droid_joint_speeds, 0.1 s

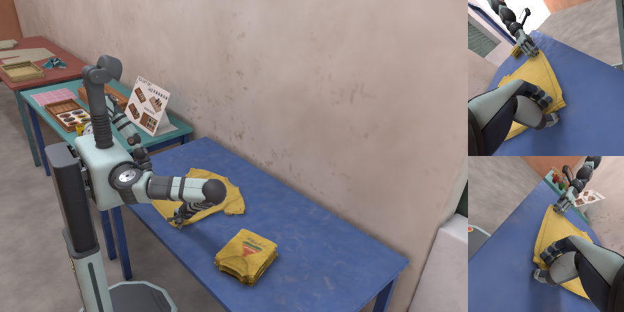R joints 104 49 30 133 5 8 -108, 282 -106 15, -10 8 -99, 20 98 5, 22, tips 13 22 104, 17 57 105, 3 57 105, -11 57 102. L joints 120 62 11 131 7 -6 -118, 278 192 15, -11 -8 -99, -24 97 -5, 22, tips 13 -22 104, 18 -57 106, 3 -57 105, -10 -57 102. Torso joints 735. Base. Camera -253 -1327 1151, 48 71 -51, 83 -55 2

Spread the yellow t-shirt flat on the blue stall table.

[0.16, 0.04, -0.01, 0.10, 0.08, -0.02, 0.09, 0.77, 0.000, 0.000, 0.000, 0.000, 0.010, 0.000, 0.000, 0.020, 0.000, 0.000, -0.020, 0.000, 0.29, 0.09, -0.12, 0.10, 0.14, -0.05, 0.03, 0.75, 0.000, 0.000, 0.000, 0.000, 0.000, 0.000, 0.000, 0.010, 0.000, 0.000, 0.000, 0.000, 0.000, 0.000, 0.000, 0.00]
